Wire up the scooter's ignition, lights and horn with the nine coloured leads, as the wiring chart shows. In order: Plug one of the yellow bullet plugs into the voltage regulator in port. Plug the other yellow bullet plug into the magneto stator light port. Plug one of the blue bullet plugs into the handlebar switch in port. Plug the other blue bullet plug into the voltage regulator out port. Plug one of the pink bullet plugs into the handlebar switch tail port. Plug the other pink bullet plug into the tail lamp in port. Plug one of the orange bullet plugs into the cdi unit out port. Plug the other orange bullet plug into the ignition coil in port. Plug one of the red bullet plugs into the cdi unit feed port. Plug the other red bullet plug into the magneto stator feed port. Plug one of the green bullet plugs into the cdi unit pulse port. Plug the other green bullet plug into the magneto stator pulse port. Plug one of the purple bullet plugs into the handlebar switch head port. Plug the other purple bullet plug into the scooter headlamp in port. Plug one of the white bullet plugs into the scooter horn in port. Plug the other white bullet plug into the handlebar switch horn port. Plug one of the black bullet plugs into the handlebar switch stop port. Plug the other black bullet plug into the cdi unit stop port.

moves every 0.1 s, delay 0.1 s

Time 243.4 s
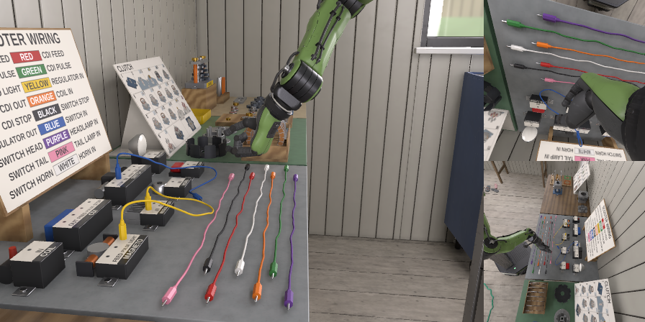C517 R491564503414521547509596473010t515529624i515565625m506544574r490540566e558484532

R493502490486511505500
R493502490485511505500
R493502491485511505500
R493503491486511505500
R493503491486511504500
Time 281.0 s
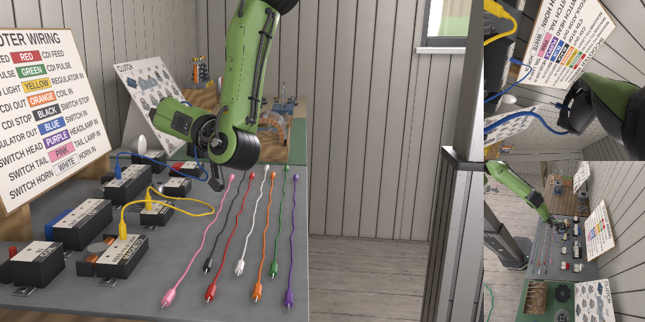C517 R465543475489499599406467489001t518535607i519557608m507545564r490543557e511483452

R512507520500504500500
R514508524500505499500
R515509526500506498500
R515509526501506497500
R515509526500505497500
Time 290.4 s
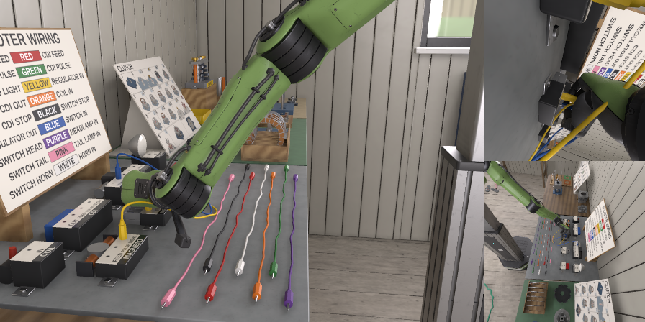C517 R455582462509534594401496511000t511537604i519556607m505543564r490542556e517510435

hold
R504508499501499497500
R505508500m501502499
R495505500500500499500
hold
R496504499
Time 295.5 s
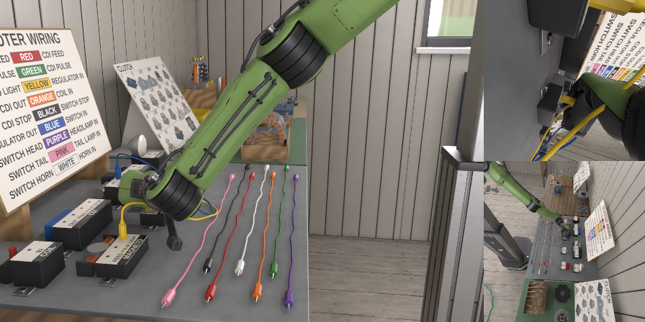C517 R455582461514534593402494517000t511536605i519554609m506544564r490542557e517512431

hold
hold
hold
R495502501501494498500
R496499501501490498500m501501499r499501499
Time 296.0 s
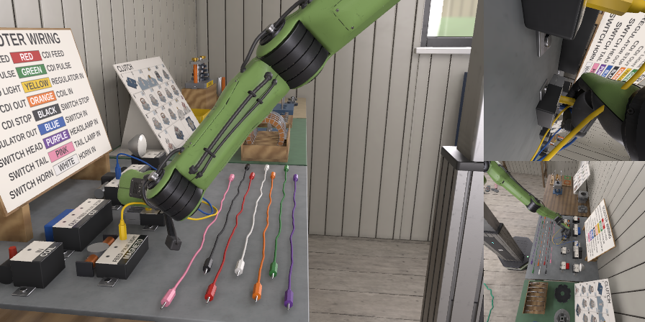C517 R454582461514535593402493517000t511535606i519553609m506543563r490542557e517512431

R496499501501492498500t508514493i503487490m501501501r500500501
Rt506504497i500500496m500499505r500499505
Rt505497500i499509499m500500506r500497509
R495500501t505496500i499510499m500500505
Rt505496500i499509500m500500504r500499505
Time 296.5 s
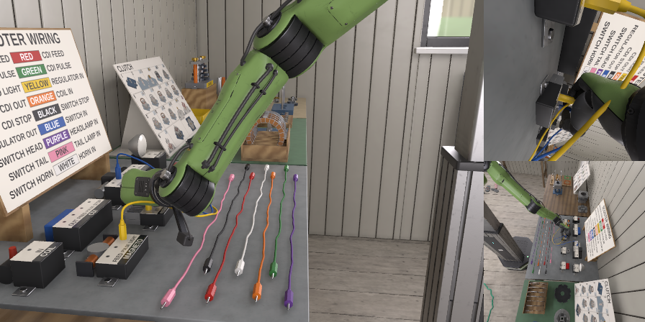C517 R454581461504535594400494507002t514533606i519556607m506544568r490541562e517508438

Ri499503501m500500505r500500502
Rt504500499m500501506
Ri500499500m500501506
Rm500501507
Rt502502499m500501507
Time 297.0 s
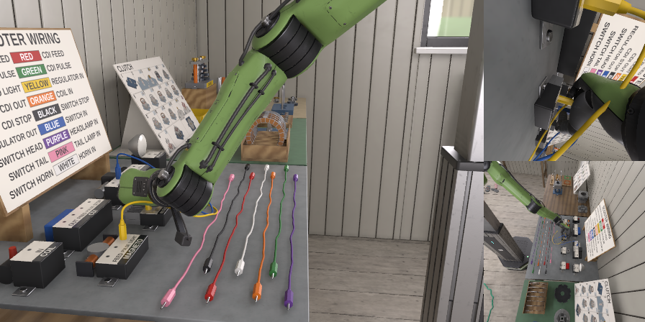C517 R453581461504535594400495507010t518528607i517564608m506543572r490540566e516508438

hold
Rt501503499
hold
R498500497t500504499
R498499491m500502504
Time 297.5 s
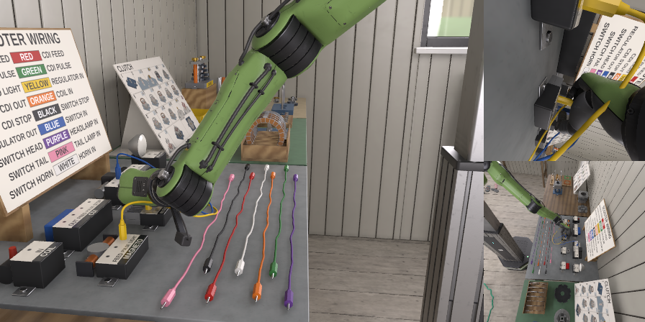C517 R453581460504535594400495507010t519528607i518564608m506543575r490540566e516507438

R497498487t500504499
R497498485t500504498m501501502
R498498488t499501499m501501501
Rt499499500m500501501
Rt499498501m500501499
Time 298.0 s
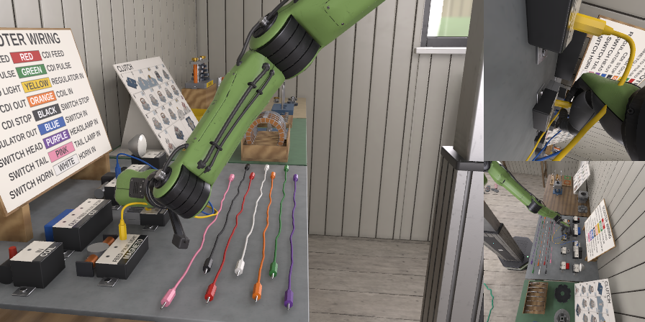C517 R453580456505535594400495507006t519532605i518564608m507544580r490540566e516508436

hold
R499500498500499499500m500500496
R503497505501496499500m500500496
R507495513502494499500m500501496
R506497514502495499500m500501496
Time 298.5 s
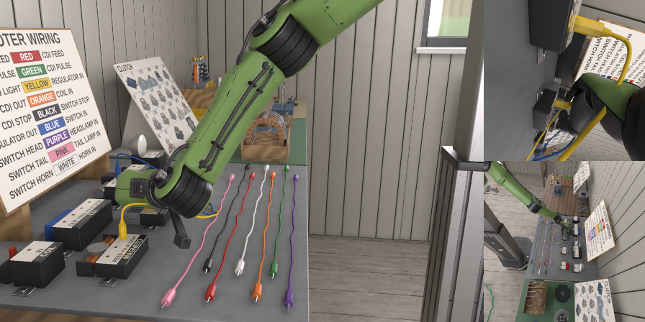C517 R453579457502534594400495504008t518531606i518564608m506544579r490540566e516506438

R503501510500499499500m500501496
R501502506m500500496
Rm500499499
Rm500499500
Rt500504500i501496500m500499501
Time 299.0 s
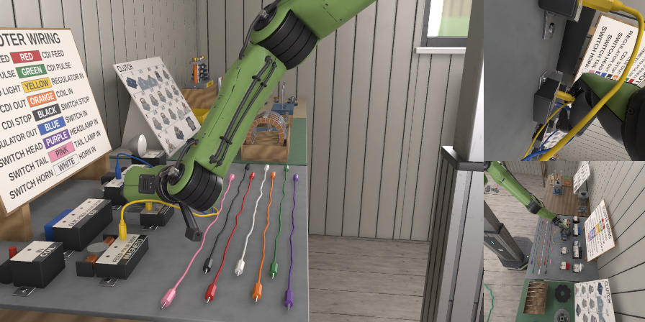C517 R454579461499533594400496500008t518531606i518563608m506545573r490540566e516504442

R501500501t500505500i501495500m500499501
Ri500495500
R500499499t500498500i500495500
Ri500499500
Rt501505496i501494496m500500499r500500498
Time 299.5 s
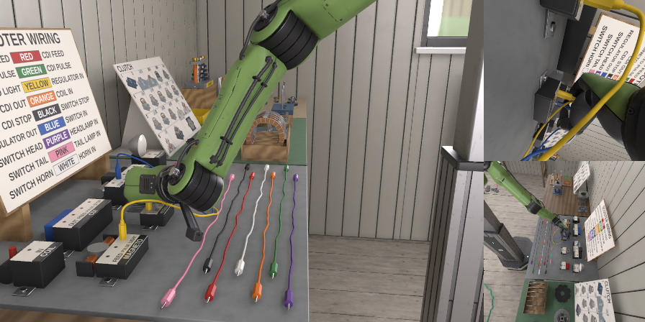C517 R455579461499533594400496501002t517533607i518558608m507544574r490540566e516504442

Rt502516492i503487492m500500497r500500497
Rt502519489i504483489r500500497
R500500500t502518490m500500497r500500497
R500503500500503500500m500500497r500500497
R501506500500506500500m500500497r500500497
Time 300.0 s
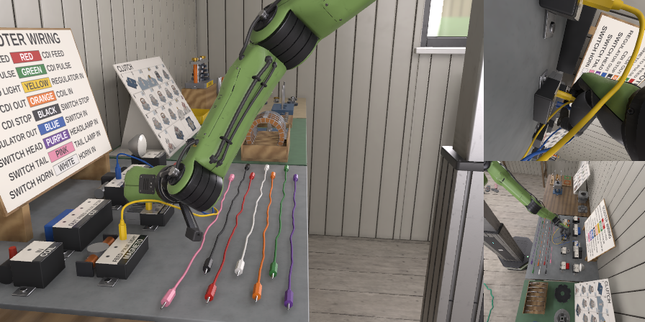C517 R455579461499533594400496501000t518535605i519556606m507544571r490540563e516504442

R501508500500506499500m500500497r500501497
R501509500499506499500t503517491m500500497r500501497
R501511500499506499500
R501512500499508499500i504483490m500500497r500501498
R501513500499510498500
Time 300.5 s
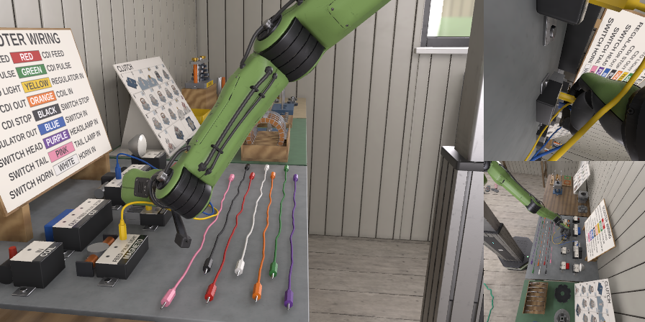C517 R455581461510532594401495512000t514536604i519556607m506544566r490541558e517509435

R502513500499510498500
R502512500500506497500m501501498r500501499
R502511500500502497500
R494505501500500499500
R494505501
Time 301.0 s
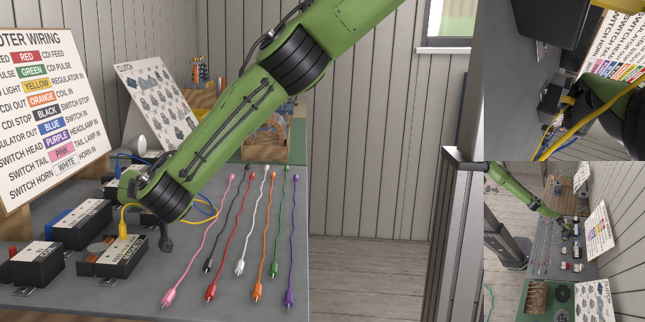C517 R455582461522534591403494525000t511537604i519556607m506543563r490543556e517514426

hold
hold
hold
R495502501501507497500
R495499501501513497500m501502500
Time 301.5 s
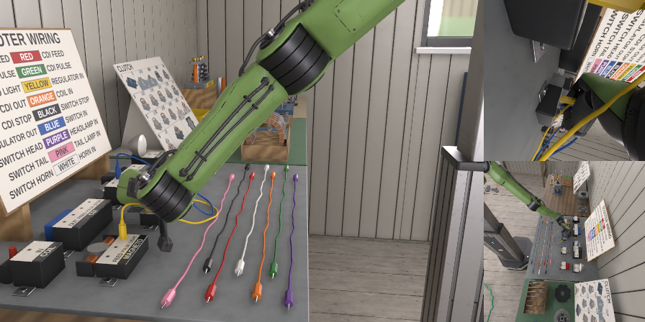C517 R455582462521535591403493525000t511535605i519554606m506543563r490543556e516513426

R495498500501510497500t508514493i502490494m501501501r500499502
R495499500501504498500t506504499i500501499m500501505r500498506
Rt505497501i498508501m500501509r500498507
Rt505496500i498510501m500502509r500498507
Rt506497499r500500505
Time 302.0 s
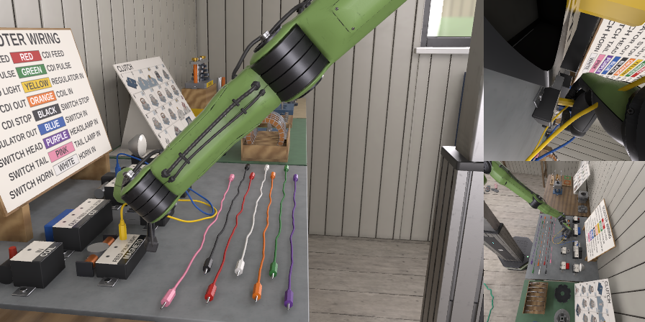C517 R455581461531535588407494535001t513533607i519557607m506541568r490541561e515514418

Rt506499498i500502500m500503505r500500503
Rm501504505
Rm501505505
Rm501504503
Rt501501499m500505504
